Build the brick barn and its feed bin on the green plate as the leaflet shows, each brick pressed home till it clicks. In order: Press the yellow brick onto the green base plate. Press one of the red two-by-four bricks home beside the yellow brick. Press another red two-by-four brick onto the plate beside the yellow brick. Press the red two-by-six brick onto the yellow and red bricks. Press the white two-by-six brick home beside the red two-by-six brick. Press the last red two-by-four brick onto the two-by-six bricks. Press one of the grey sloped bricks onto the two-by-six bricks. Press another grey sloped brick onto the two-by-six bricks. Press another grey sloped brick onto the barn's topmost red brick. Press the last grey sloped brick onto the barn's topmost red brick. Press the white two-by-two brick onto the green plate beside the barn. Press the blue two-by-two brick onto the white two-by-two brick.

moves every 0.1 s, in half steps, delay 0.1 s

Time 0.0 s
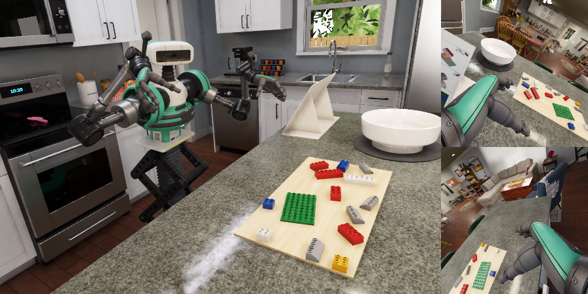C521 R457544480578555470456513411096t515488623i521606624m504606625r487607622l472604602e373575516 L552571584498554416401491496096t515512623i521394624m504394625r487393622l472396602e523609678

hold
R497492500 L499492501e495500491
R496478501e504488499 L499476501e484496477
R493460501e507474499 L499458501499500499500e476484468
R494448500499502499500e506460497 L497450500e473474465
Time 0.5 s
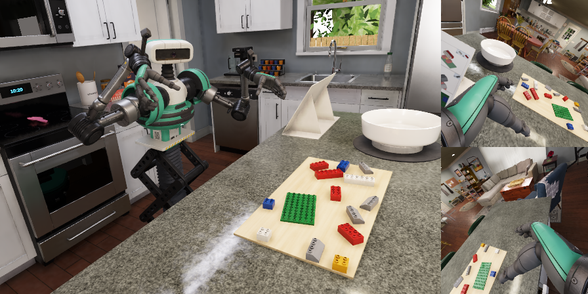C521 R457540481578555470456513411096t515488623i521606624m504606625r487607622l472604602e373574516 L552567584498554416400491497096t515512623i521394624m504394625r487393622l472396602e522608675

R497450500e504454499 L499450501e473470465
R500456500e504458499 L500456500e473470468
R500468497501500501500e510472499 L503468500e470476473
R502484496e517494498 L503486497501500501500e468490475
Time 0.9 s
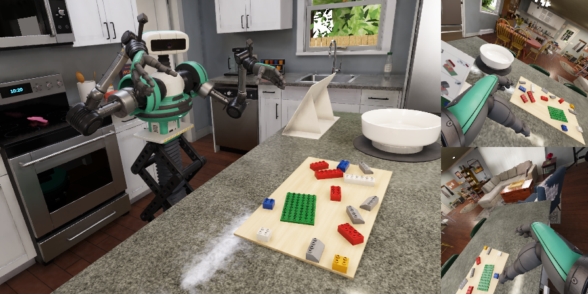C521 R457530481578554469456513411096t515488623i521606624m504606625r487607622l472604602e374565516 L551557584498553416400491497096t515512623i521394624m504394625r487393622l472396602e517602668

Re516508496 L503500497e478500482
L501504499e492504491
hold
hold
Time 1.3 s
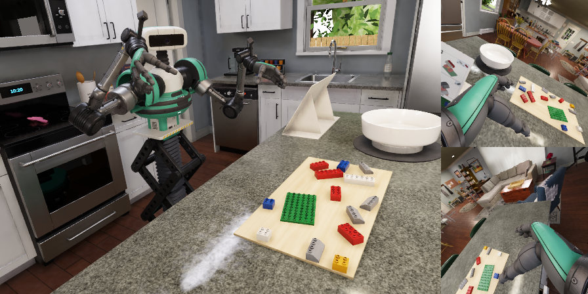C521 R457529480578555470456513411096t515488623i521606624m504606625r487607622l472604602e377565516 L552556584498554416401490497096t515512623i521394624m504394625r487393622l472396602e512601665

hold
R499498501 Lm500502500
Li498500500m500519499r500511501l500502501
Li496500500m500544485r500542494l502524507
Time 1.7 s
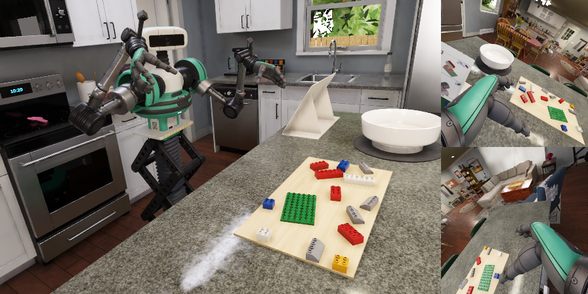C521 R457529480578555470456513411096t515488623i521606624m504606625r487607622l472604602e377565516 L552556584498554416400491497096t515512623i521394624m504395625r487393622l472396602e512601665

Li495500500m502555462r502564467l506554496
Lm502541456r503551448l507561468
Li498500500m502518469l504538454
Lr501504479l502512463
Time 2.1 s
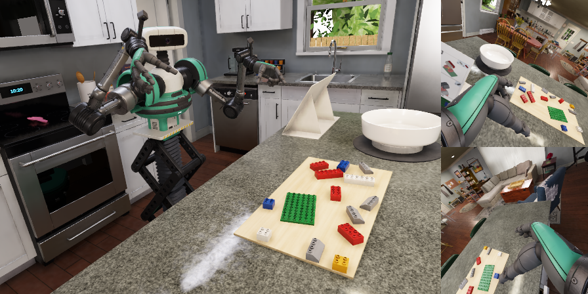C521 R457529480578555470456513411096t515488623i521606624m504606625r487607622l472604602e377565516 L552556584498554416400491497073t515512623i516395624m505452591r489457591l477450598e512601665

Lm500501493l500500483
Lr500500495l501500494
Rm500498500
Ri498500500m500481499r500489501l500498501
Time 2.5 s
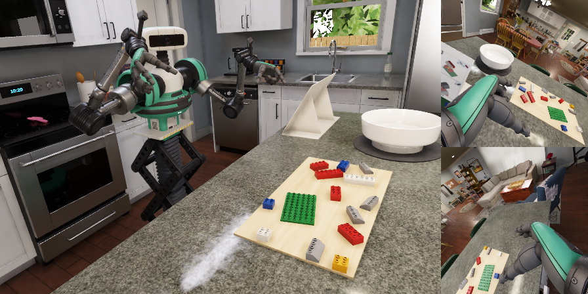C521 R457529480578555470456513411096t515488623i521606624m504606625r487607622l472604602e377565516 L552556584498554416400491497072t515512623i516395624m506456575r490461568l479462560e512601665

Ri496500500m500456485r500458494l502476507
Ri495500500m502445462r502437467l506446496
Rm502458456r503449447l507439468
Ri498500500m502482469r502476456l505461455
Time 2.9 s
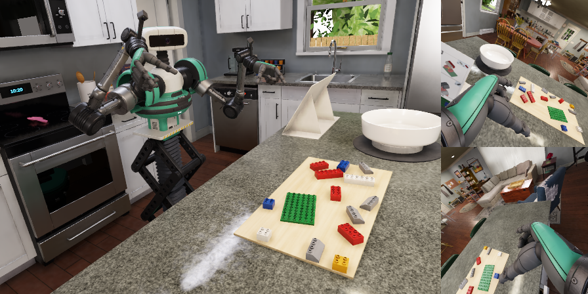C521 R457529480578555470456513411076t515488623i517605624m505553600r488551603l476563606e377565516 L552556584498554416400491497072t515512623i516395624m506456575r490460567l479461559e512601665

Rr501496479l501489465
Rm500499494l500501483
Rm500500495r500500498
R501502499r500501496l501500497
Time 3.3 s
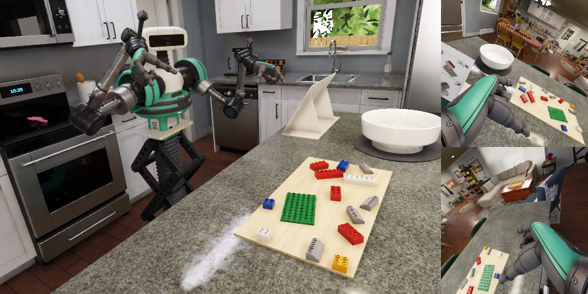C521 R457529480578555470456513411072t515488623i516605624m506543577r490539570l478539562e377565516 L552556584498554416400491497072t515512623i516395624m506456575r490460567l479461559e512601665

R507508496501496501500
R520518492503492506500r500500498e509508497
R533532489503488509500r500500499e516512496
R547544486502484511500e523516495
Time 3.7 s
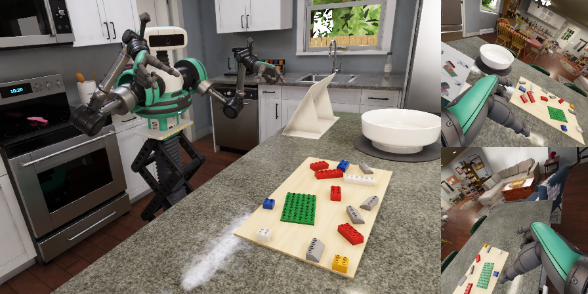C521 R460532479578557473459513410072t515488623i516605624m506544574r490540567l479539560e378565515 L552556584498554416400491497072t515512623i516395624m506456575r490460567l479461559e512601665

R561558487505478514500e523520495
R573566490504474516500e533520494
R584576496504470519500e538524494
R592580505499466520500e544522495
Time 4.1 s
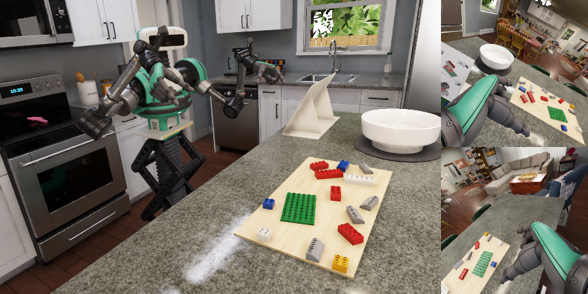C521 R474545478574566488474512404072t515488623i516605624m506544574r490540566l479539560e383569514 L552556584498554416400491497072t515512623i516395624m506456575r490460567l479461559e512601664

R596580512496464520500e547518495
R598582521496462520500e545520496
R597578528495462518500e548512496
R591574533492464518500e544506497
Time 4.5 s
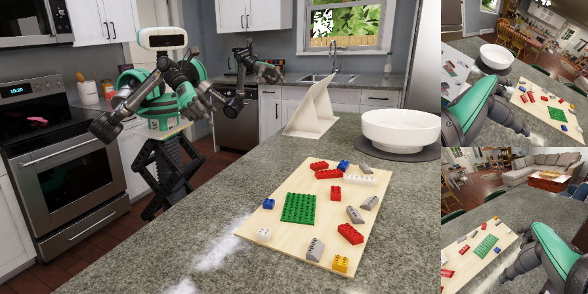C521 R494562482564577506499508400072t515488623i516606624m506544574r490540566l479539560e393573513 L552556584498554416400491497072t515512623i516395624m506456575r490460567l479461559e512601664

R579566536491468517500e543504499
R567556534490472515500e537502499
R554546529491476511500e530500500
R540534523494482508500e523502501
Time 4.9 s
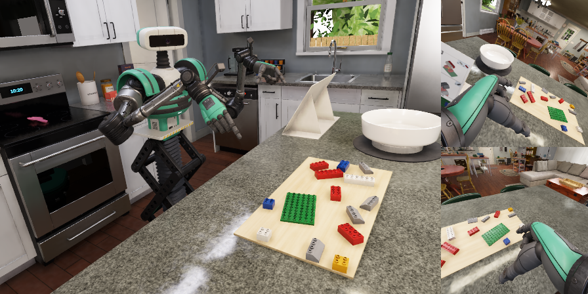C521 R510576490551585513522502402072t515488623i516605624m506544574r490540566l479539560e402574513 L552556584498554416400491497072t515512623i516395624m506456575r490460567l479461559e512601664

R524520514494488505500e514498501
R510510507497494503500
hold
hold
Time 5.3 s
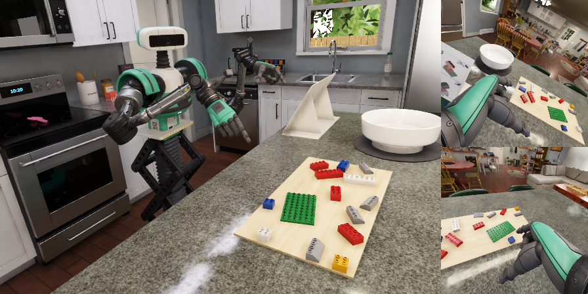C521 R515580493547587514529500404072t515488623i516605624m506544574r490540566l479539560e405574513 L552556584498554416400491497072t515512623i516395624m506456575r490460567l479461559e512601665

hold
L499504490504504499500
L499510479511508498500e515484505
L499516463516514496500e525472509
L498522453520518495500e523468498
